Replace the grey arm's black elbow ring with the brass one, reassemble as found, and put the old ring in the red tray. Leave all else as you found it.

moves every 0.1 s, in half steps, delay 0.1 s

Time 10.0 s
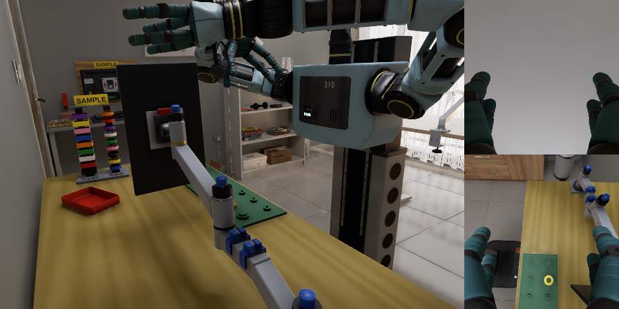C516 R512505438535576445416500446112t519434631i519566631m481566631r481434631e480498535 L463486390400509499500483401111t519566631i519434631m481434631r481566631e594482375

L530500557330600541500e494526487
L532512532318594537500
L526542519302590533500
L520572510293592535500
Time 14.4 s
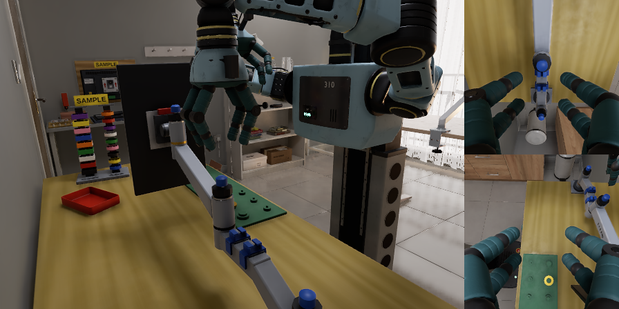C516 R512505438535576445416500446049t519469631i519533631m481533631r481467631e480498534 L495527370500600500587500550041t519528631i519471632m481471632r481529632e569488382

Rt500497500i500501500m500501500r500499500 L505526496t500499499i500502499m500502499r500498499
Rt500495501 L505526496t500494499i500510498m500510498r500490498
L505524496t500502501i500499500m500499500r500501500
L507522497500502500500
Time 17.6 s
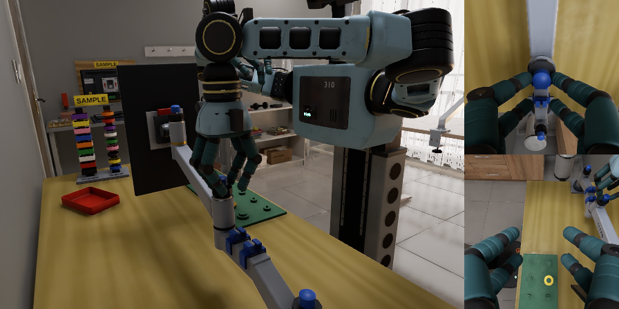C516 R512505438535576445416500446048t519468631i519532631m481532631r481468631e480498535 L496545368500600500587500550018t519517631i519482631m481483631r481517631e572495376

Lt500501500i500500499m500505500r500495500
Lm500505500r500495500
Li500499500m500505500r500495500
Lm500505500r500495500
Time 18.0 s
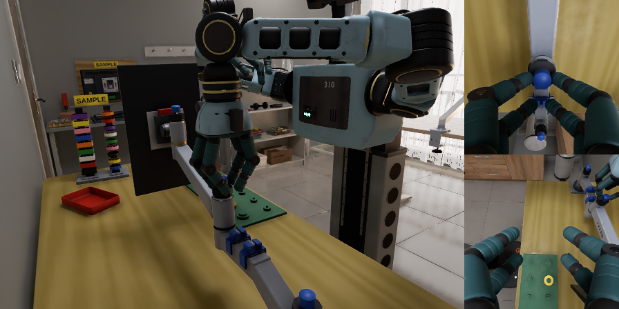C516 R512505438535576445416500446048t519468631i519532631m481532631r481468631e480498535 L496545368500600500587500550019t519518631i519483631m481488631r481511631e572495376

Lm500505500r500495500
Lm500505500r500495500
Lt500493498i500510497m500509496r500491496
Lt500480491i500529486m500526484r500474484
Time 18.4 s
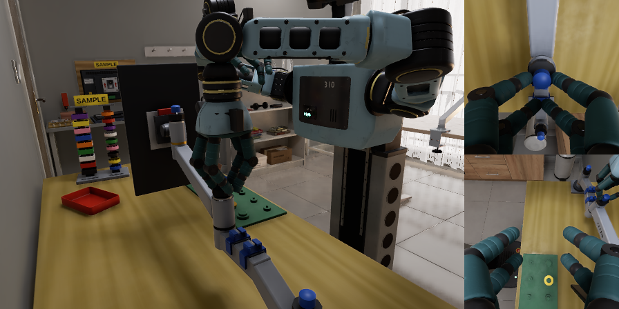C516 R512505438535576445416500446048t519468631i519532631m481532631r481468631e480498535 L496545368500600500587500550019t519517631i519482631m481493631r481507631e572495376

Lt500470483i500541471m500538468r500462468
Lt500469481i500544467m500540464r500460464
Li500543467
Lt500471482r500461465
hold
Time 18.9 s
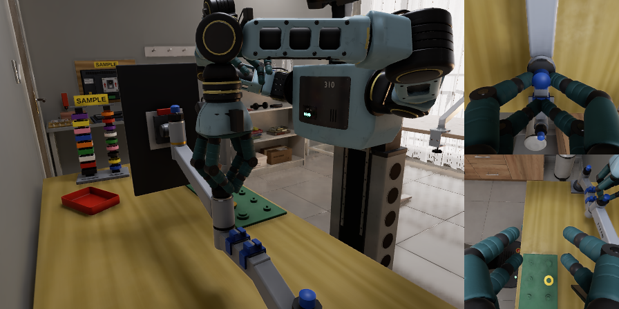C516 R512505438535576445416500446048t519468631i519532631m481532631r481468631e480498535 L496545368500600500587500550012t519514630i519485631m481495630r481505630e573495376

Lt500471483
hold
L501494506
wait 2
L500492504
hold
L500490504
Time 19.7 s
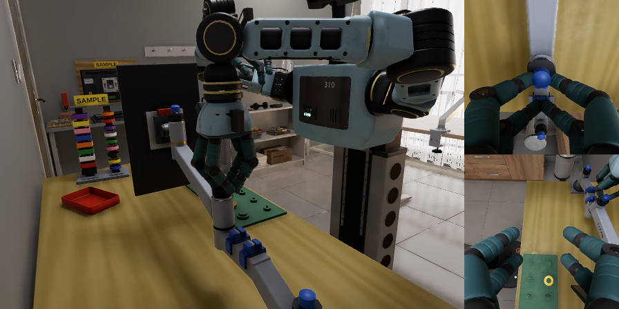C516 R512505437535576445416500446048t519468631i519532631m481532631r481468631e480498535 L496545368500600500586500550012t518514630i519486630m481495630r481505630e573495376

L501490506
hold
Lt501474485i500540470m500537468r500463468
Li500541469m500537467r500463467
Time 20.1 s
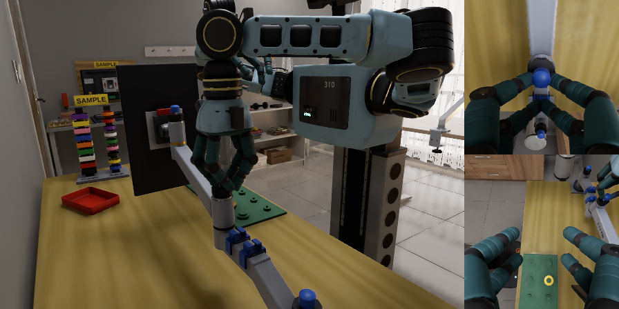C516 R512505438535576445416500446048t519468631i519532631m481532631r481468631e480498535 L496544368500600500586500550011t518513629i519485630m481495630r481505630e573495376

Lt501472483i500543467m500539465r500461465
hold
hold
L500494504
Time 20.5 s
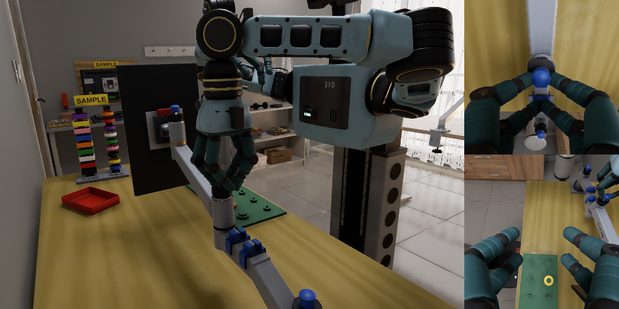C516 R512505437535576445416500446048t519468631i519532631m481532631r481468631e480498535 L496544368500600500586500550011t519513629i519486630m481495630r481505630e573495376

L500490504
L500484504
L501480506
L502472504
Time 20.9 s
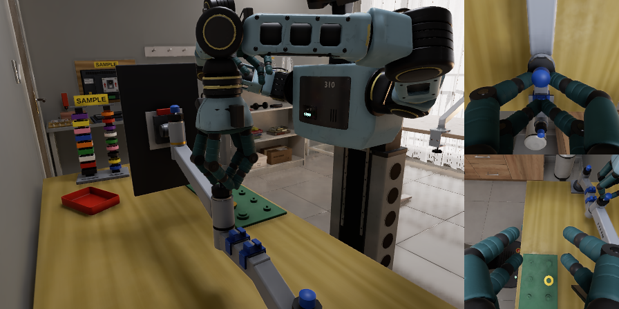C516 R512505437535576445416500446048t519468631i519532631m481532631r481468631e480498535 L496543368500600500586500550011t519513629i519486630m481495630r481505630e572495376

L503466502t499477488i500538474m500534473r500466473
L502466501t499482492i500531482m500527481r500473481
L502470501t499488496i500523489m500520488r500480488
L502480501
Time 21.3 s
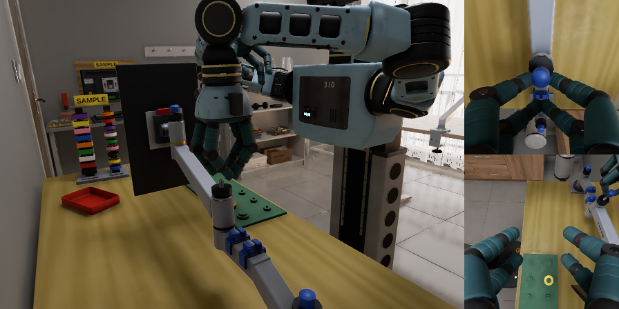C516 R512505438535576445416500446048t519468631i519532631m481532631r481468631e480498535 L496539368500600500587500550012t519513629i519485630m481495630r481505630e572493377

Lm500520488r500480488
hold
hold
hold
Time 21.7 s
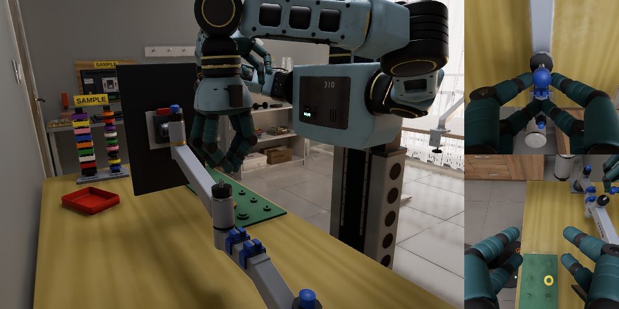C516 R512505438535576445416500446048t519468631i519532631m481532631r481468631e480498535 L496536368500600500587500550013t518515630i519485630m481495630r481505630e572492378

L512502510t500493498i500512496m500510495r500489495
L524508518500502500500t501500500i500499500m500499500r500499500
L545518531500504500500t500501500r500501500e547496478
L564528541
L578546549500506500500
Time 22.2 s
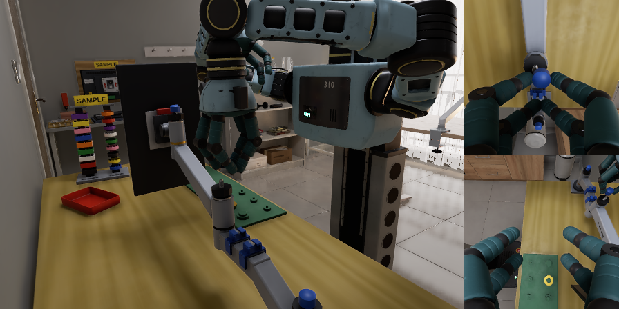C516 R512505438535576445416500446048t519468631i519532631m481532631r481468631e480498535 L499537370500600500587500549017t519516631i519483631m481493631r481506631e575492376

L585562553500508500500
L576584548
L563602540503508499500t500498499i500502499
L546620529503506499500
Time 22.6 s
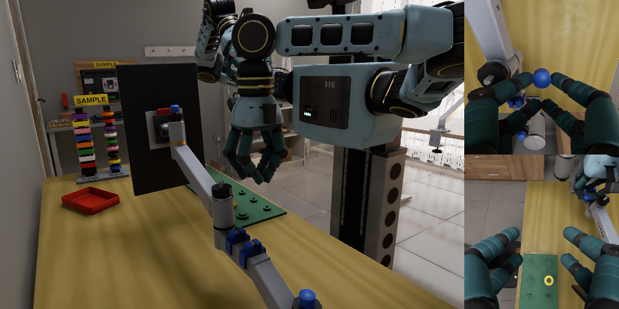C516 R512505438535576445416500446048t519468631i519532631m481532631r481468631e480498535 L511546377499600499589501546018t518517631i519483631m481493631r481507631e587494370

L535632520503508499500i500503499e518542483
L526640514e506542487
L526640512501506498500e499542490
L521636511500506500500e494544491
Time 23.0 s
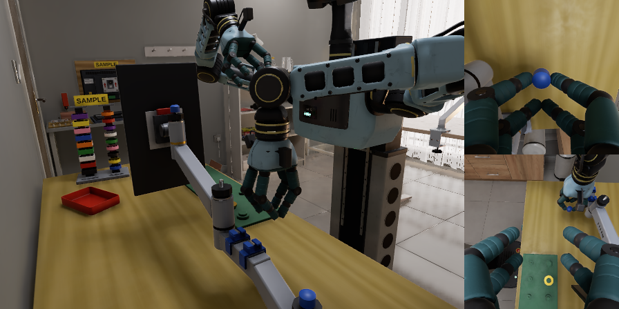C516 R512505438535576445416500446048t519468631i519532631m481532631r481468631e480498535 L517566381500600500590500543017t518516630i519483631m481493631r481507631e592501367

L521626508500506500500i500504499e490544494
L516608508t500498500e489538495
L513586506i500504499e489528498
L508562505499502502500i500504499
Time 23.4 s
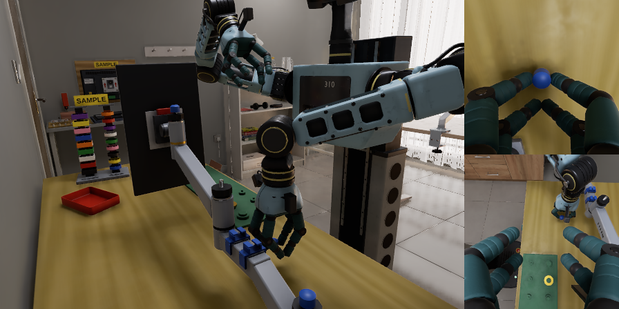C516 R512505438535576445416500446048t519468631i519532631m481532631r481468631e480498535 L520587382501600500591499541017t518516631i519483631m481493631r481507631e590507366

L505540503
L503524502i500504499
L502512501t500503499i500498499m500494500r500506500
Lt500510499i500491499m500484500r500516500
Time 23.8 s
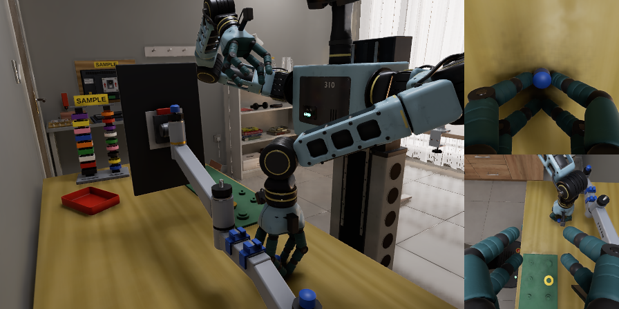C516 R512505438535576445416500446048t519468631i519532631m481532631r481468631e480498535 L521595382500600500592500540017t518517631i519484631m481493631r481507631e589510366

Lt500512499i500489499m500484500r500516500
Lt500506500i500493500
Lt500500501i500498501r500508500
Lr500506500
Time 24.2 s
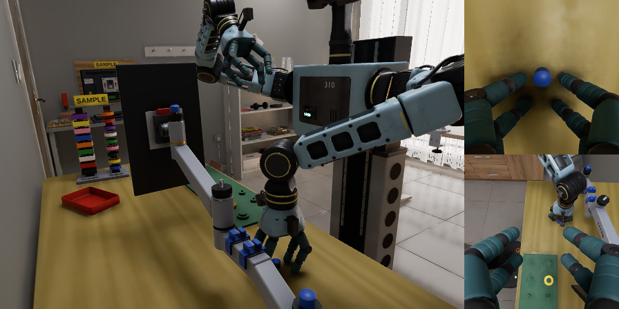C516 R512505438535576445416500446048t519468631i519532631m481532631r481468631e480498535 L521596382500600500592500540036t518527630i519475630m481478631r481521631e589510366

Li500501501
Lt500498500i500503500m500503500r500496500
Lt500495499i500508498m500509498r500489498
Lt500492497i500513496m500513496r500484496
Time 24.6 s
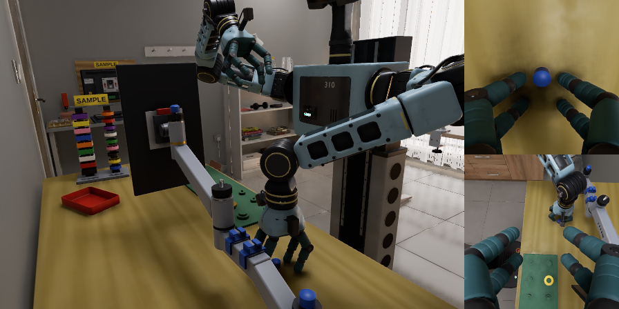C516 R512505438535576445416500446048t519468631i519532631m481532631r481468631e480498535 L521596382500600500592500540033t518525631i519476631m481477631r481526631e589510366

L501500503t500501501i500498501m500496501r500502501
Lt500504501m500492502
hold
hold
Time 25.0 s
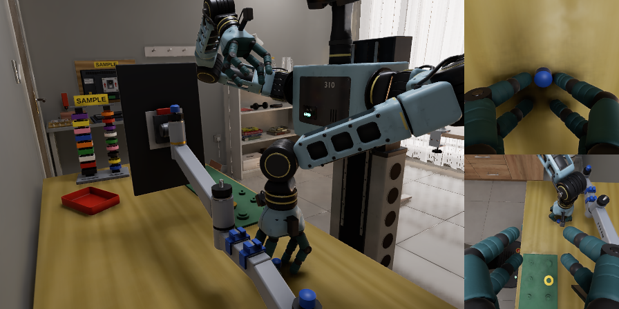C516 R512505438535576445416500446048t519468631i519532631m481532631r481468631e480498535 L521596382500600500592500540026t518522631i519479630m481479630r481520630e589510366

Lr500503500
Li500498500r500503500
Li500497500r500503500
L502498501
L502492501
L500482500
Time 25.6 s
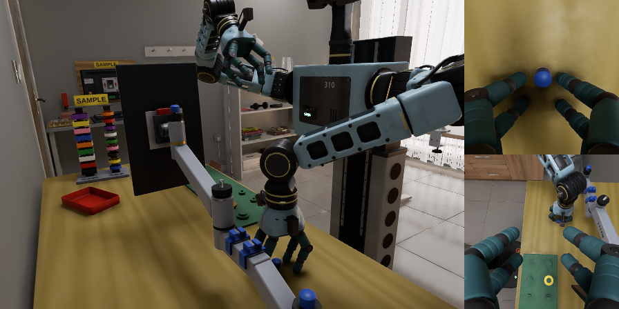C516 R512505438535576445416500446048t519468631i519532631m481532631r481468631e480498535 L521596382500600500592500540033t518525631i519475631m481476631r481525631e589510366

L498460499i500501500r500499500
L496438500502500501500t500501500i500499500m500498500r500501500
L492410497502498501500
L489388498501496498500i500499500
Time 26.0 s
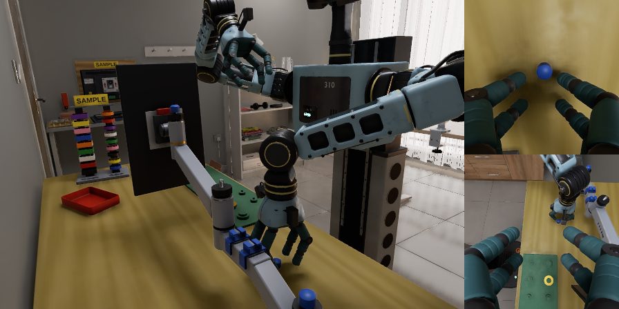C516 R512505438535576445416500446048t519468631i519532631m481532631r481468631e480498535 L520590382500600500592500540034t518525631i519475631m481475631r481525631e590509366

L484370495501494498500
L483362494e498452511
L481356493500494500500
L477356492500494500500
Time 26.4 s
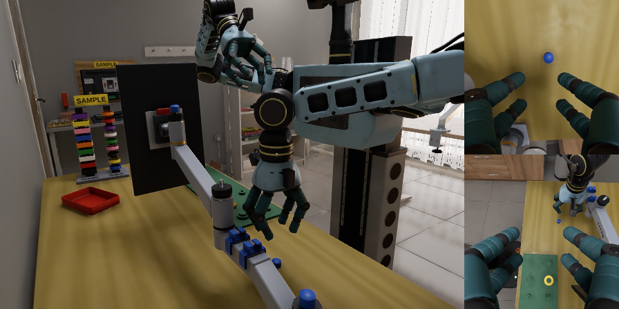C516 R512505438535576445416500446048t519468631i519532631m481532631r481468631e480498535 L518570381500600501591500542035t518526631i519474631m481474631r481526631e592504366

L467362489500492500500
L455374486498492499500
L434392477498492499500
L417412474498492499500e415468541
